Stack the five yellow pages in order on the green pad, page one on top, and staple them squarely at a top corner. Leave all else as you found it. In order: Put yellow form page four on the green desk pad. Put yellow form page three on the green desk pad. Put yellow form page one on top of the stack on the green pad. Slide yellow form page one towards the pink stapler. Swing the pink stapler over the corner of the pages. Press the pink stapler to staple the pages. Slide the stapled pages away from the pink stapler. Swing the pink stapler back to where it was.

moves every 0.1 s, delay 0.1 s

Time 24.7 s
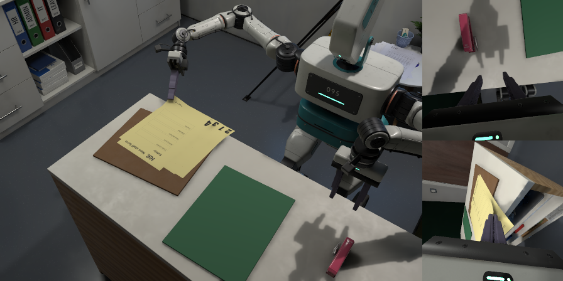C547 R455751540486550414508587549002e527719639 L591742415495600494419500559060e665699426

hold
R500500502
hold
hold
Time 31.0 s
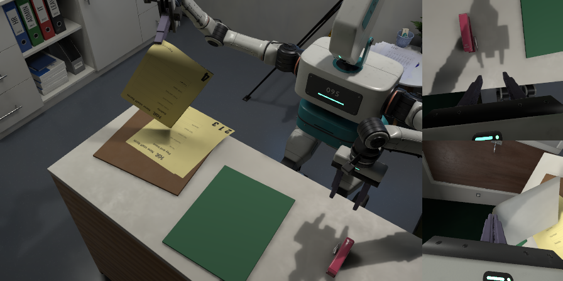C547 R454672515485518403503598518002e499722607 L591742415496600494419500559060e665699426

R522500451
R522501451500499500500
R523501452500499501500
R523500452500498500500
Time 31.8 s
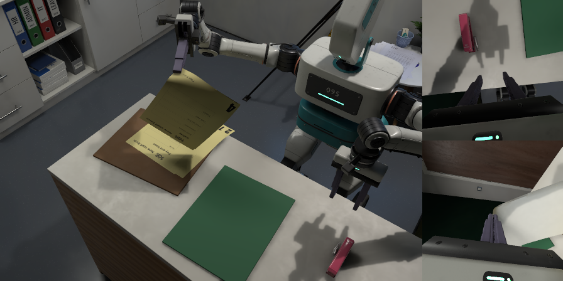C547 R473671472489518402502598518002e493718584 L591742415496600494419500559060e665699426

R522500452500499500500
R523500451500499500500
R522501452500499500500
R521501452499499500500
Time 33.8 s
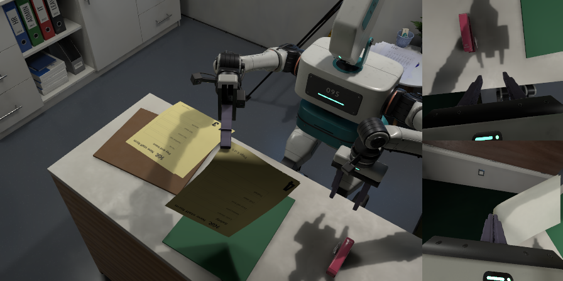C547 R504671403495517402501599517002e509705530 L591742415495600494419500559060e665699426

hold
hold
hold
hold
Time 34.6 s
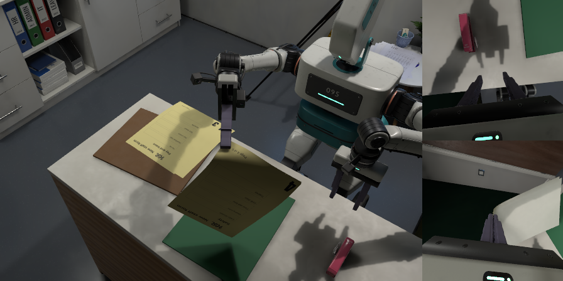C547 R504671404495517402501599517002e509705530 L591742415495600494419500559060e665699426

hold
hold
hold
hold
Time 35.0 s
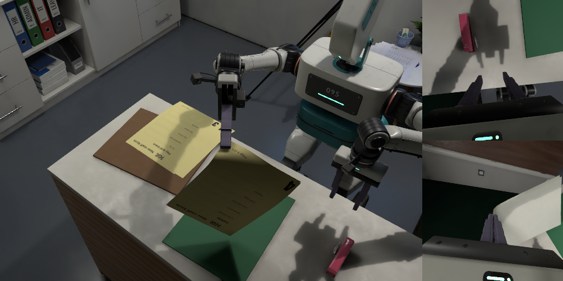C547 R504671404495517402501599517002e509705530 L591742415495600494419500559060e665699426

hold
hold
hold
hold
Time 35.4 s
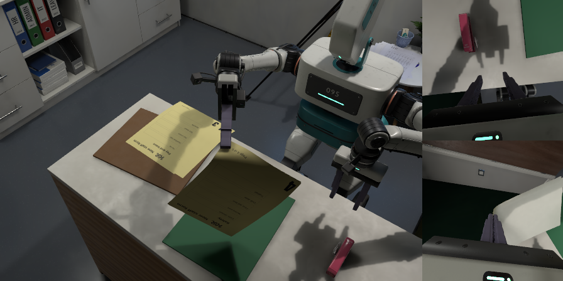C547 R504671404495517402501599517002e509705530 L591742415495600494419500559060e665699426

R500501503
R501508521501500500500
R501516541502500500500
R501520549503500500500e472514545
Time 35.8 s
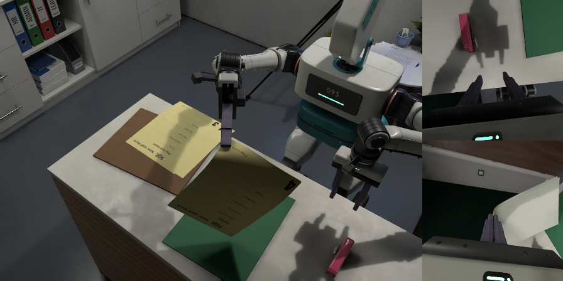C547 R505673407495518402501598518002e506707533 L591742414495600494419500559060e665699426

R503522549504500499500
R503526547505500499500
R502529546505499500500
R502532544506499500500
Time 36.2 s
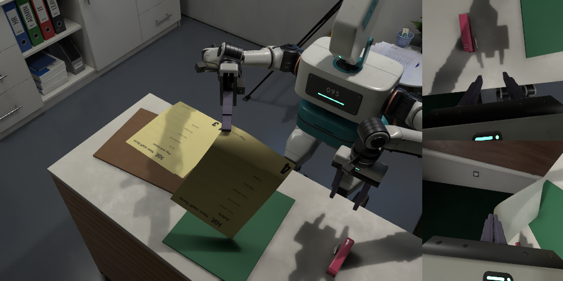C547 R505682429494522403502598522002e496713553 L591742415495600494419500559060e665699426

R503535542507499499500
R503538539507500499500
R502541537507500500500
R502543534507499500500
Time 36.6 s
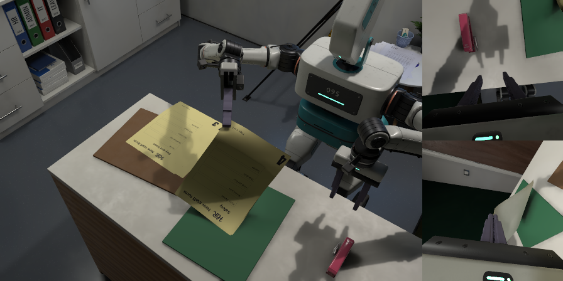C547 R506697448494530405502595530002e492720571 L591742415495600494419500559060e665699426

R502545531507499499500e502511539
R502547528507500499500
R502548527507500500500
R502549524507499500500
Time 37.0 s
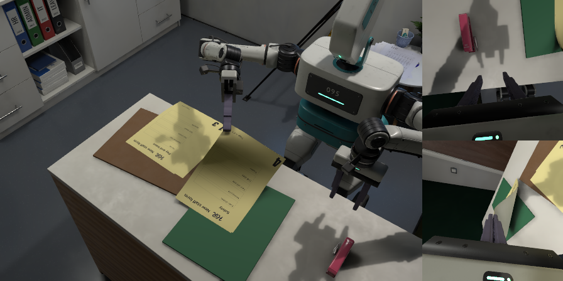C547 R507717462494539408502592539002e493726588 L591741415495600494419500559060e665699426

R501549522506499499500
R501550520506500499500
R501548515505500500500
R500538497504500500500
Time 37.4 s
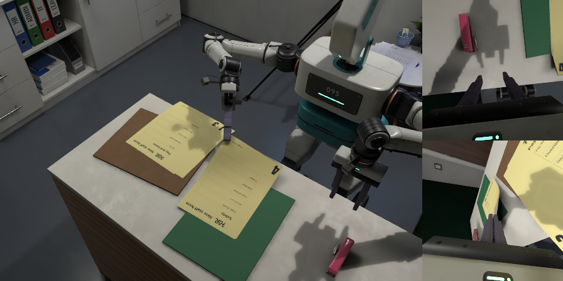C547 R508739472495547412503588547002e497730602 L591742415495600494419500559060e665699426

R499524479
R498512468e489507466
R498503463
R498499461
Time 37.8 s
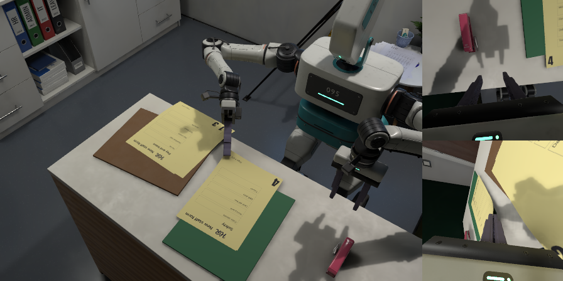C547 R507751465495550413503587550002e495733595 L591742415496600494419500559060e665699426

R498500464
R498500479
R499500494
hold
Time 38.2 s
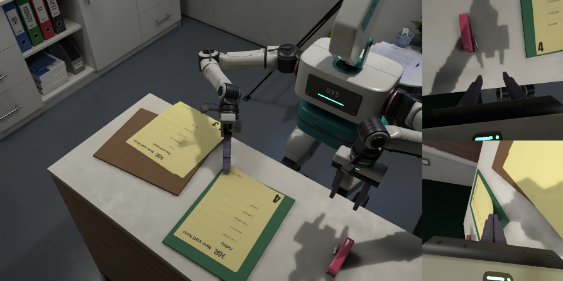C547 R507751451495550414503587550002e492735580 L591742414496600494419500559060e665699426

hold
hold
hold
R500500500500500500510
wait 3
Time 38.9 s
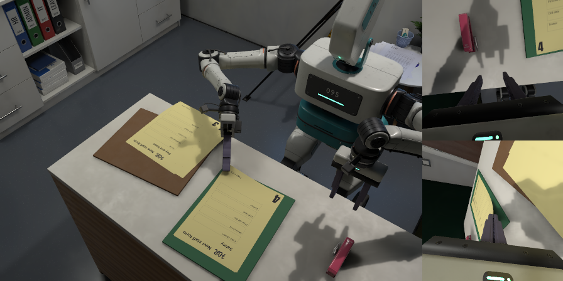C547 R506751451495550413503587550002e492735580 L591742415495600494419500559060e665699426

hold
hold
R500499512
R501499532
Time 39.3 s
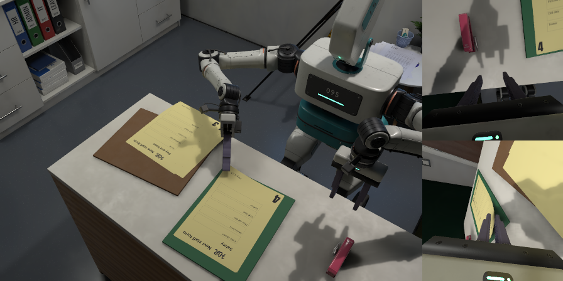C547 R507751451495550413503587550012e492735580 L591742414495600494419500559060e665699426

R496493543
R486483540
R479478537
R477478538500500500500
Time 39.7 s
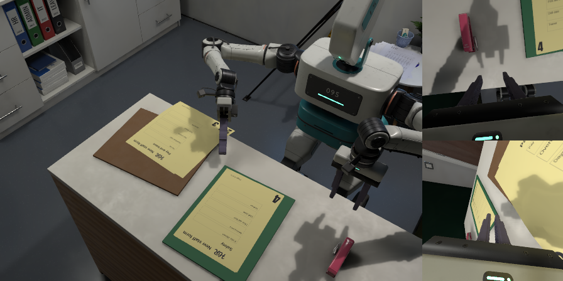C547 R502746469495549413503587549012e495732597 L591742415495600494419500559060e665699426

R478484541499501500500
R480491544497501500500
R483496545496501500500
R484499546495501500500
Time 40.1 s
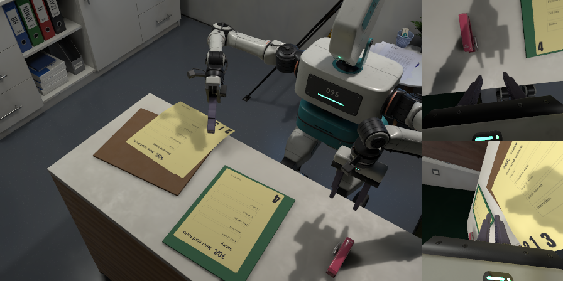C547 R493740488493547412503588547012e504727617 L591742415495600494419500559060e665699426

R485503546495501500500
R485504546495501501500e541494536
R486504546495501501500e539505530
R486505547495501500500e537513525
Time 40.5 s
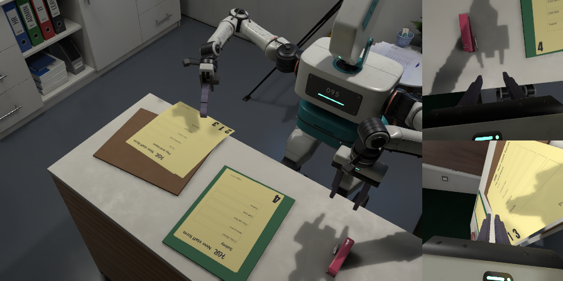C547 R486741508491539409504592539012e523722636 L591741415495600494419500559060e665699426

R486506547495501500500e535517521
R486506546495501501500e532521515
R485507545494501501500
R483510544493501501500
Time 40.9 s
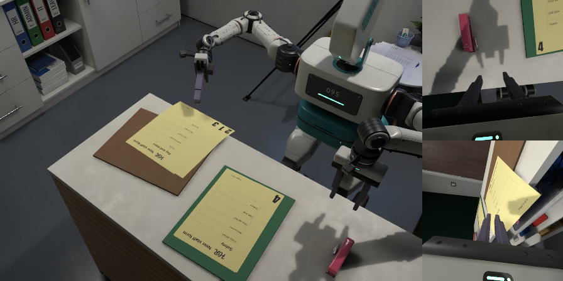C547 R480744529489531406504595531012e539730645 L591742415495600494419500559060e665699426

R480514541491500501500
R476518536488500502500
R473522530486500502518e500535493
R472526524485500502500e491537487
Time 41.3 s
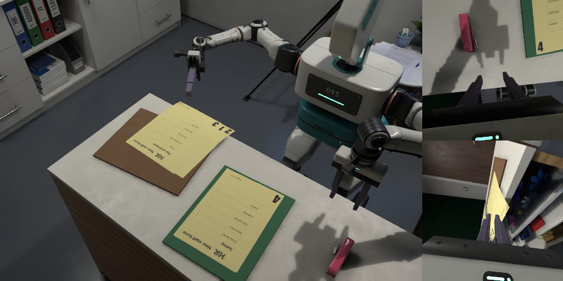C547 R471750547487514402502599514012e546742647 L591742415495600494419500559060e665699426

R478522515488500502500
R489511506495501501500
hold
hold
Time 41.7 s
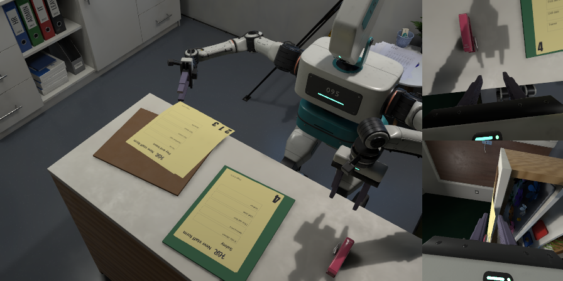C547 R463757553487500401500600500030e543753643 L591742415495600494419500559060e665699426

hold
hold
hold
R499500489
R497500479
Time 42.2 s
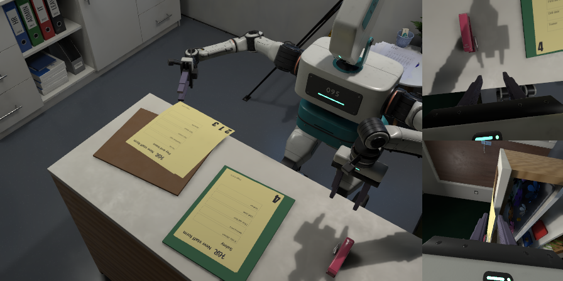C547 R463757553487500401500600500030e543753643 L591742415495600494419500559060e665699426

R496501475
R497501477
R498500486
R499500495500500500500
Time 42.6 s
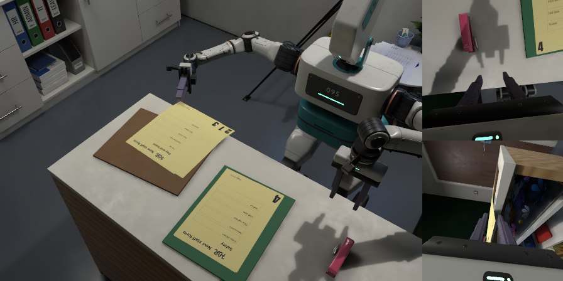C547 R462758543487500401500600500030e539753641 L591742415495600494419500559060e665699426

R500500500
R500500501500500500470
hold
hold
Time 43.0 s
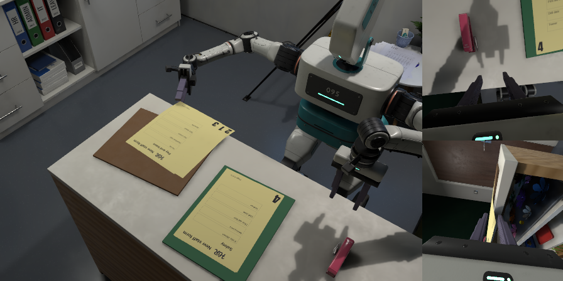C547 R462758541487500401500600500030e538752641 L591742415495600494419500559060e665699426

hold
hold
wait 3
R499479495505500500500e495487502
R499458489509500499500e490472504
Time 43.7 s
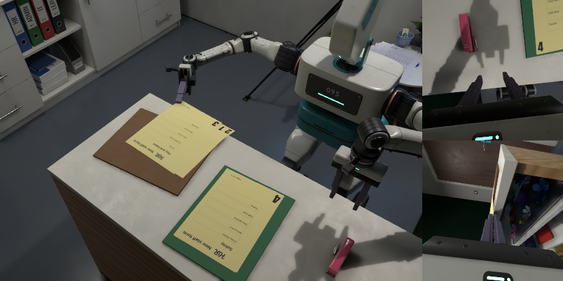C547 R462758542487500401500600500002e538752641 L591742415495600494419500559060e665699426

R500451483510499499500e485467502
R498452481507500499500e484473498
R497452479504500500500e482478494
R497452477503500500500e479482490
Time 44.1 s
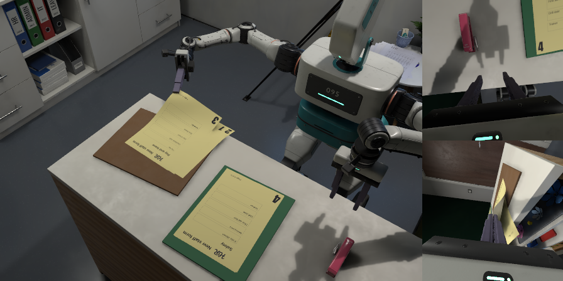C547 R461738535488514402502599514002e532740641 L591742415496600494419500559060e665699426

R497452477
R498451479
R498450481500500500500
R498450482
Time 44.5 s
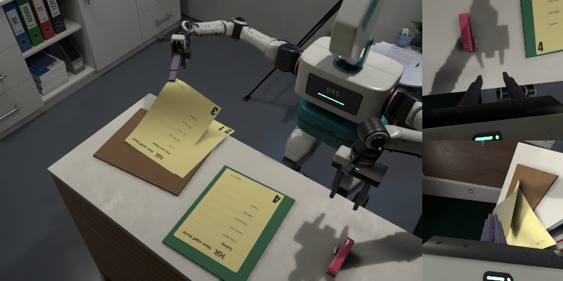C547 R460716525488517402502599517002e522732636 L591742415495600494419500559060e665699426

R498450483
R498450483
R498449483
R498449483
